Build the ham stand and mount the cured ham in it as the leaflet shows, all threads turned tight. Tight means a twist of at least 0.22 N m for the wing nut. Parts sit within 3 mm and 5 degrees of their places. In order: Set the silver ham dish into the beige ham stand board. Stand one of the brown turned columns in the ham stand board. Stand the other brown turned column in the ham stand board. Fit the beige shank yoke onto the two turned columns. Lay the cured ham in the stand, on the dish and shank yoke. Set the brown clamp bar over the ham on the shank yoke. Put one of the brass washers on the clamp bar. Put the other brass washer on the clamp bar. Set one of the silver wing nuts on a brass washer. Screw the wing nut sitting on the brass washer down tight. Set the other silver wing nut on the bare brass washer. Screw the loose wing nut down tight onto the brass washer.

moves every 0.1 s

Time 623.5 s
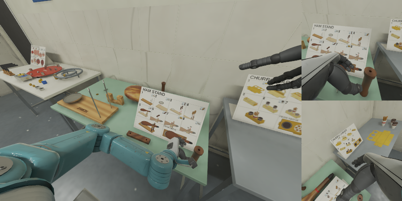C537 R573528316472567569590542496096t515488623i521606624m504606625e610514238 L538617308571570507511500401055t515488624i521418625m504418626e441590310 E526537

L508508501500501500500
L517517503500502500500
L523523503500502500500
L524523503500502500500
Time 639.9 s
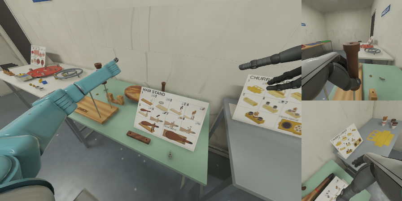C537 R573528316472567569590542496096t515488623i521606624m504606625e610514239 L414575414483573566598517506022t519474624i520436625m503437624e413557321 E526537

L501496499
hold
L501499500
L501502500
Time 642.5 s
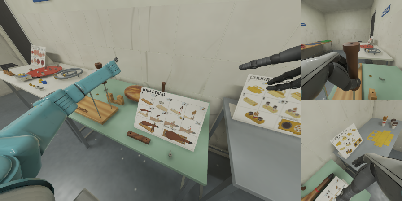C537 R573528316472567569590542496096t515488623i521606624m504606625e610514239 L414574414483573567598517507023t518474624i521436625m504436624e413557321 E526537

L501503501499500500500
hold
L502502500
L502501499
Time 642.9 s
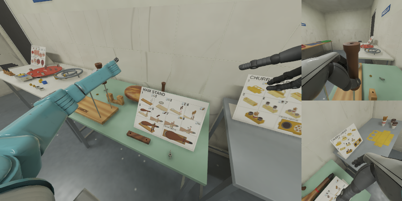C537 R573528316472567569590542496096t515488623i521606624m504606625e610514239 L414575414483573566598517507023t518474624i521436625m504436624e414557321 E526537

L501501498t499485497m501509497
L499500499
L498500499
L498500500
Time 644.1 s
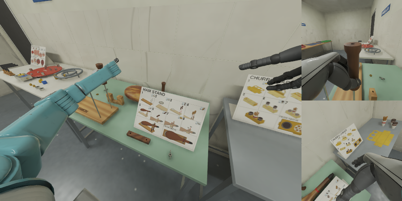C537 R573528316472567569590542496096t515488623i521606624m504606625e610514239 L414575414483573566598517506023t518475625i521437625m504437624e414558321 E526537

hold
hold
L500501500500500499500
L499503500500500498500
L499504500
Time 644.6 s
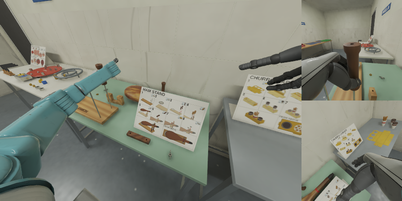C537 R573528316472567569590542496096t515488623i521606624m504606625e610514239 L414576414485573566599515506023t518475625i521437625m504437624e413558321 E526537

L500505500
L500506500
L500506500
L500506500t500484496i500505499
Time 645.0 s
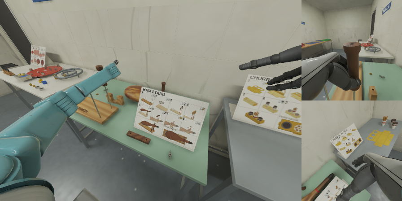C537 R573528316472567569590542496096t515488623i521606624m504606625e610514238 L414579414485573566599515506023t519475625i521437625m504437624e413559320 E526537

L500506500
L500506500
L500506500
L500505500
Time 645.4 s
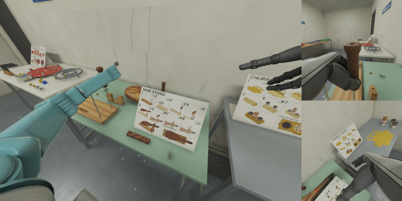C537 R573528316472567569590542496096t515488623i521606624m504606625e610514239 L414581414485573566599515506023t519475625i521436625m504437624e413560320 E526537

L500503500
hold
hold
L500502500
L500512500
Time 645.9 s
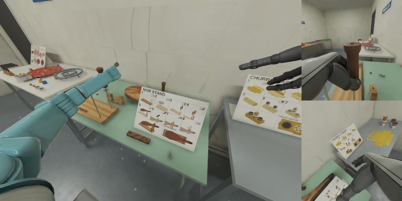C537 R573528316472567569590542496096t515488623i521606624m504606625e610514238 L414582414485573566599515506023t519475625i521436625m504437624e413561320 E526537

L500525500
L500533500
L500535500
L501536500500500499500
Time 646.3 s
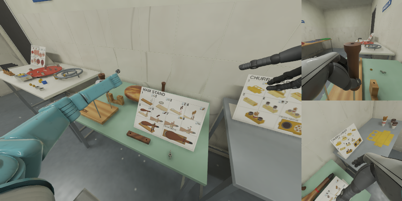C537 R573528316472567569590542496096t515488623i521606624m504606625e610514238 L414594414485573566599515506023t519475625i521436625m504437624e415565319 E526537

L500537500
L500537500e508510499
L500536500
L500536500499500500500
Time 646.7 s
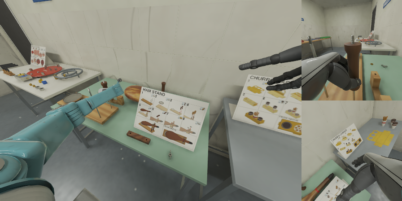C537 R573528316472567569590542496096t515488623i521606624m504606625e610514239 L414610415485574566599514506023t519475625i521436625m504437624e418570318 E526537

L500537499
L501536500
L500535500
L500530499
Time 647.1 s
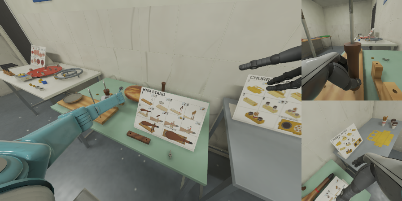C537 R573528316472567569590542496096t515488623i521606624m504606625e610514238 L414626415485574565599514506023t519475625i521436625m505437624e426576318 E526537

L500525499
L500518500
L501513500
L501507500
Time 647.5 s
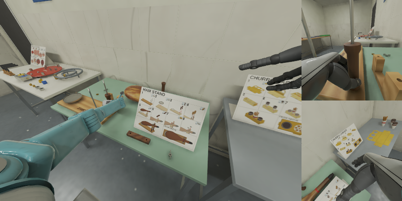C537 R573528316472567569590542496096t515488623i521606624m504606625e610514238 L414634414485574565599514506023t519475625i521436625m505437624e433578318 E526537

L500502500
hold
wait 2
Lt499488497i499505498m500506497
Lt500496499i500502499m500502499
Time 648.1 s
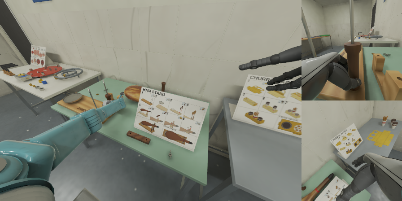C537 R573528316472567569590542496096t515488623i521606624m504606625e610514239 L414635414485574565599514506023t519475625i521436625m504437624e433578318 E526537

Lt500501500i500499500m500499500
Lt500501500i500498500m500499500
Lt500502500i500498500m500498500
Lt500502500i500497500m500498500
Lt499505499i500493500m500494500
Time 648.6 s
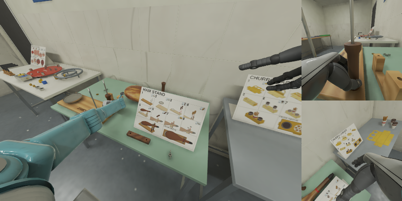C537 R573528316472567569590542496096t515488623i521606624m504606625e610514239 L414635414485574565599514506029t520478625i521433625m504434624e434578318 E526537

Lt497509499i500489500m500488501
Lt497511500i500486500m500485501
Lt497508500
Lt498504500
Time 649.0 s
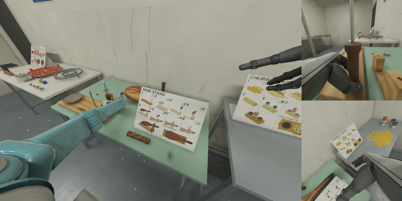C537 R573528316472567569590542496096t515488623i521606624m504606625e610514239 L414635414485574565599514506054t517488625i521419625m504419625e433578318 E526537

Lt498501500
Lm500499500
hold
L500499499
L502492493
L504482485
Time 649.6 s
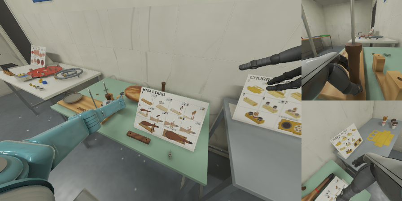C537 R573528316472567569590542496096t515488623i521606624m504606625e610514238 L414633413485574565599514506056t515489625i521418625m504418625e430578317 E526537

L505474478e454496489
L505471475
L505473476
L505477480
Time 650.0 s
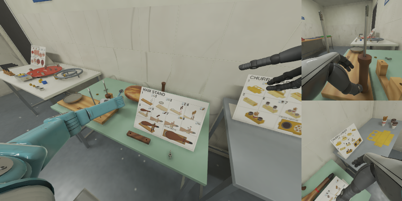C537 R573528316472567569590542496096t515488623i521606624m504606625e610514239 L417622404485574566599514506056t515489625i521418625m504418625e413576313 E526537

L503487488
hold
hold
L500500500
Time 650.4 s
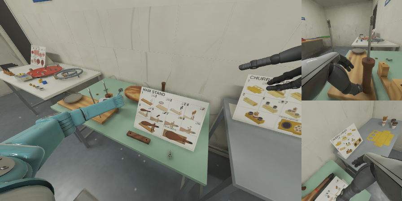C537 R573528316472567569590542496096t515488623i521606624m504606625e610514239 L417619400485574565599514506056t515489625i521418625m504418625e410575312 E526537

hold
hold
L500489500
L500477501
L500465501
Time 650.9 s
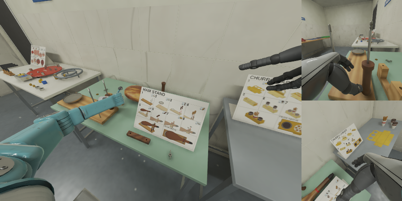C537 R573528316472567569590542496096t515488623i521606624m504606625e610514238 L417614400485574565599514506056t515489625i521418625m504418625e408574312 E526537

L501458500
L500454500e492481505
L500453500
L500452500
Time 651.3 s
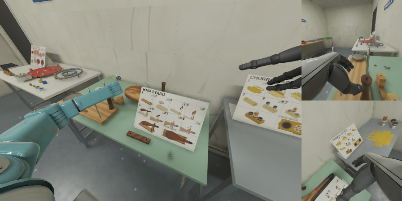C537 R573528316472567569590542496096t515488623i521606624m504606625e610514239 L417596400485574565599514506056t515489625i521418625m504418625e405567313 E526537

L500452500
L500453501
L500456501
L500463500
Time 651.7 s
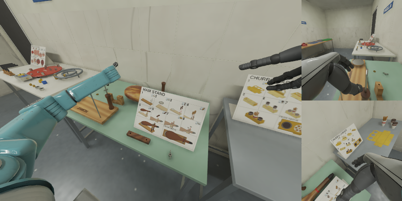C537 R573528316472567569590542496096t515488623i521606624m504606625e610514239 L417576400485574565599514506056t515489625i521418625m504418625e405560316 E526537

L500471500e501487504
L500484500
hold
L500500500
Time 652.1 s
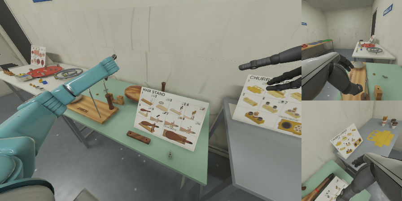C537 R573528316472567569590542496096t515488623i521606624m504606625e610514238 L417568400485574565599514506056t515489625i521418625m504418625e405557317 E526537

hold
hold
B500502497
B502509489
B504518478
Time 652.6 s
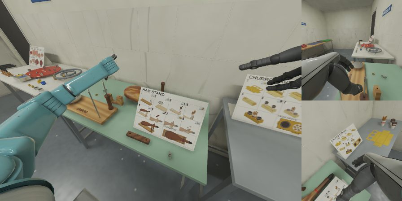C537 R573528316472566569590543496096t515488623i521606624m504606625e610515239 L417568400485574565599514506056t515489625i521418625m504418625e405557317 E526537

L499502502 B505528466
B507537456
B509545447
B511551439
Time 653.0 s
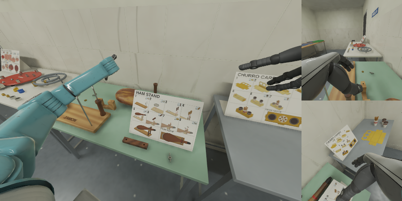C537 R573528316472566569590543496096t515488623i521606624m504606625e608515238 L417568401485574565599514506056t515489625i521418625m504418625e405557321 E526537

B513555432
B514559427
B515561425
B515561425
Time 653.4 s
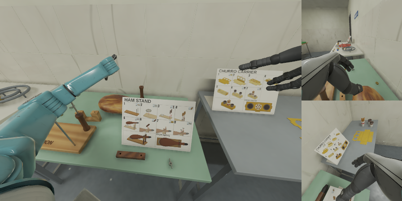C537 R573528316472566569590543496096t515488623i521606624m504606625e608515237 L417568401485574565599514506056t515489625i521418625m504418625e406557322 E526537

B514560426
B513559428
B513555432
B512549439
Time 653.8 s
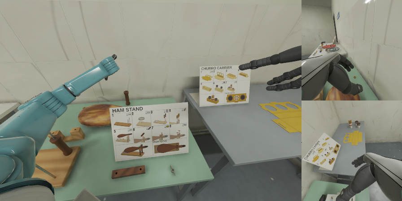C537 R573528316472566569590542496096t515488623i521606624m504606625e610515239 L417568401485574565599514506056t515489625i521418625m504418625e406557317 E526537

B510543447
B507536456
B505527467
B503518478
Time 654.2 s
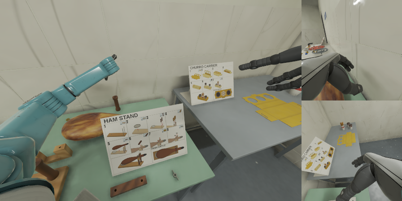C537 R573528316472567569590542496096t515488623i521606624m504606625e611515238 L417568400485574565599514506056t515489625i521418625m504418625e406557317 E526537

B501508490
hold
hold
hold
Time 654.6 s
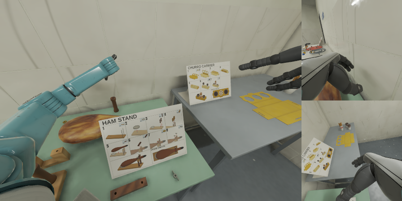C537 R573528316472567569590542496096t515488623i521606624m504606625e610514239 L417568401485574565599514506056t515489625i521418625m504418625e405557317 E526537

hold
hold
hold
L501513500500503499500
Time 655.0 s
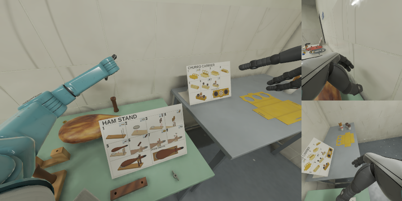C537 R573528316472567569590542496096t515488623i521606624m504606625e610514239 L417568400485574565599514506056t515489625i521418625m504418625e405557317 E526537

L501528500501506497500
L500542498501508496500
L499550497502509496500
L498554497502510495500
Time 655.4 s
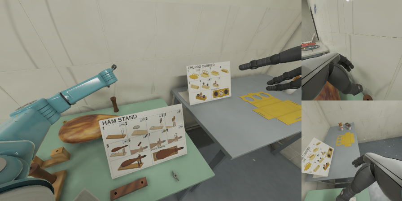C537 R573528316472567569590542496096t515488623i521606624m504606625e610514238 L418584400496574568599510496056t515489625i521418625m504418625e399562311 E526537

L498555497502511495500e482507483
L499555497501511495500e485505485
L499553497501510495500e489506487
L499542498501508496500
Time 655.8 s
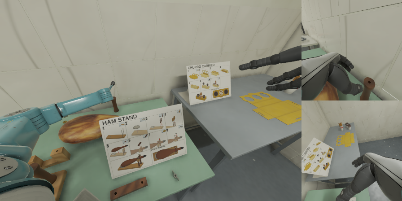C537 R573528316472567569590542496096t515488623i521606624m504606625e610514238 L418607399511572569598503481056t515489625i521418625m504418625e393565305 E526537

L500529499501506497500
L501518499
L501511499500502499500
L501506500
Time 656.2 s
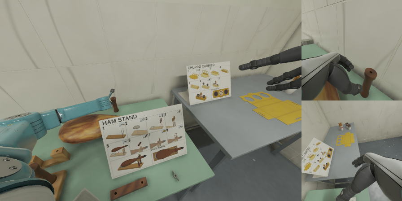C537 R573528316472567569590542496096t515488623i521606624m504606625e610515238 L419616399518571568597500475056t515489625i521418625m504418625e392568303 E526537

hold
L500501500
hold
hold
L501508509500503500500
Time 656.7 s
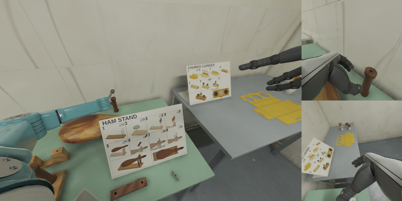C537 R573528316472567569590542496096t515488623i521606624m504606625e610515239 L419617399518571568597500475056t515489625i521418625m504418625e393568303 E526537

L502517518500506500500
L505523523500507500500
L506524524500505500500
L506522521500503500500
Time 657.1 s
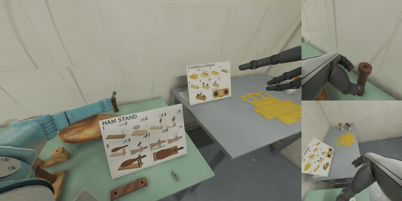C537 R573528316472567569590542496096t515488623i521606624m504606625e610515239 L420626407523571566594500467056t515489625i521418625m504418625e399573306 E526537

L506518517
L505513514
L504510510501500500500
L502506505
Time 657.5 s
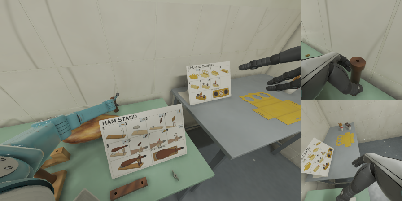C537 R573528316472567569590542496096t515488623i521606624m504606625e610514239 L422632413524571566594500466056t515489625i521418625m504418625e407577309 E526537

hold
hold
hold
Lt500495500i500505500m500505500
hold
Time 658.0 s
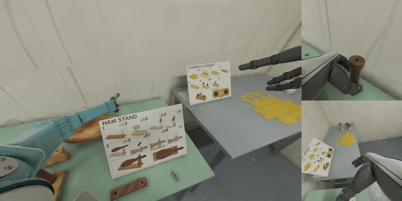C537 R573528316472567569590542496096t515488623i521606624m504606625e610515239 L423632414524571567594500466052t515487625i521420625m504420625e408578309 E526537

Lt500495500i500505500m500505500
Lt500496500i500505500m500505500
Lt500496500i500505500m500505500
Lt500496500i500505500m500505500
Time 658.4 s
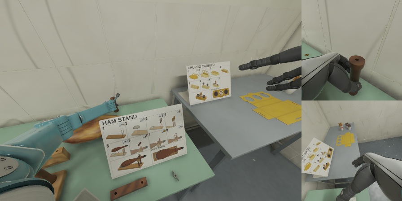C537 R573528316472567569590542496096t515488623i521606624m504606625e610515239 L423632414524571567594500466042t515482625i521426625m504426625e408578309 E526537

Lt500496500i500505500m500505500
Lt500495500i500505500m500505500
Lt500495500i500505500m500505500
Lt500495500i500505500m500505500
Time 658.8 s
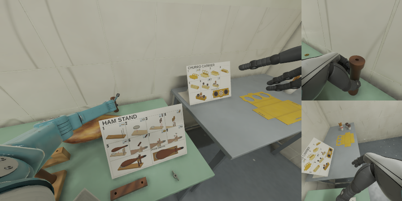C537 R573528316472567569590542496096t515488623i521606624m504606625e610515239 L423632414524571567594500466029t515477625i521432625m504432625e408578309 E526537

Lt500495500i500505500m500505500
Lt500499500i500501500m499500500
Lt500493498i500503499m500501499
Lt501487497i500507498m500503499
Lt501483495i500510497m501505498
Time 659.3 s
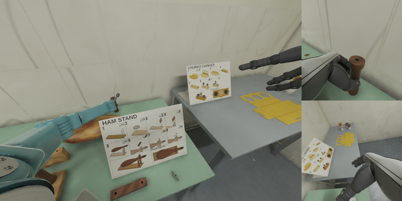C537 R573528316472567569590542496096t515488623i521606624m504606625e610515239 L423632414524571567594500466027t515475624i521433625m504433625e408578309 E526537

Lm500505498
Lt501484496i499511497m500506498
hold
L500495500
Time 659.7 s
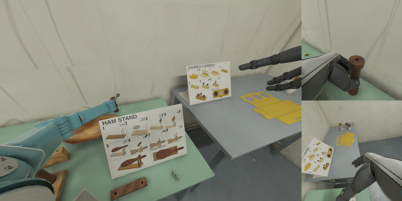C537 R573528316472567569590542496096t515488623i521606624m504606625e610515239 L423632414524571567594500466025t515474624i521434625m504434625e408578309 E526537

L500486500
L500478500
L500474500e490487502
L500474501e490486502
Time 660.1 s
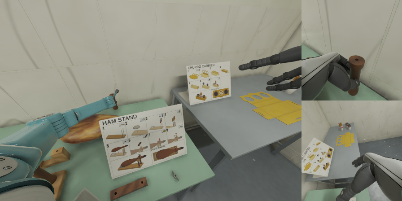C537 R573528316472567569590542496096t515488623i521606624m504606625e610515239 L423625414524571567594500466025t515474624i520434625m504434625e405574309 E526537

L500476501
L501483500
L500491500
hold
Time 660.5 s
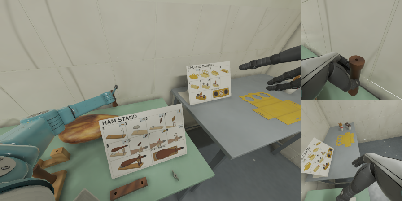C537 R573528316472567569590542496096t515488623i521606624m504606625e610514239 L423617414524571567594500466025t515474624i520434625m504434625e402571309 E526537

hold
hold
L504487498500501500500
L508473495500502500500
L511460494500503500500
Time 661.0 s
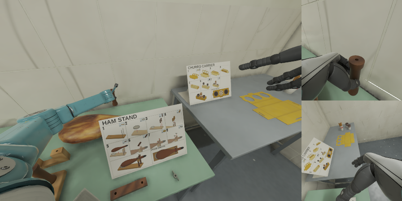C537 R573528316472567569590542496096t515488623i521606624m504606625e610514238 L424614413525571566594500465025t515474624i520434625m504434625e401569309 E526537

L514454493500504500500
L515450493500504500500
L516449492500504500500e493481502
L516448492500505500500e495481503
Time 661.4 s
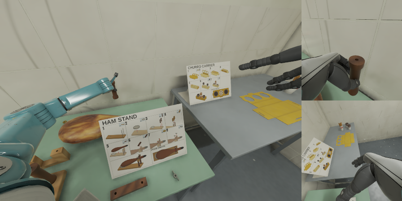C537 R573528316472567569590542496096t515488623i521606624m504606625e610514238 L430592410528570565592500460025t515474624i520434625m504434625e397562309 E526537

L515448492500505500500e498484504
L515449492500504500500e501486505
L516449492500504500500e504487507
L516449492500505500500e505485508
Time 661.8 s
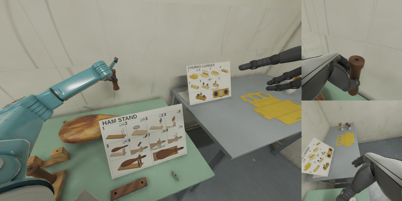C537 R573528316472567569590542496096t515488623i521606624m504606625e610515239 L437570406532570563589501454025t515474624i520434625m504434625e397556311 E526537

L515451493500505500500
L513458494500504500500
L510468495
L505482497500501500500
